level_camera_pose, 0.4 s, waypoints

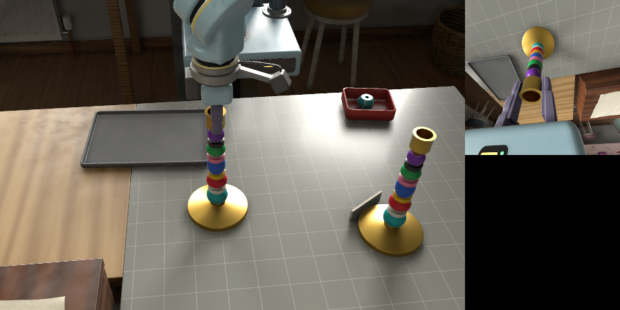R -22 447 564, 0 100 0, 10 0 -99, 30. Camera 656, 0 67 74, 100 0 0
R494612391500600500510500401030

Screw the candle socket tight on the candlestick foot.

R491613392500600500429500430000
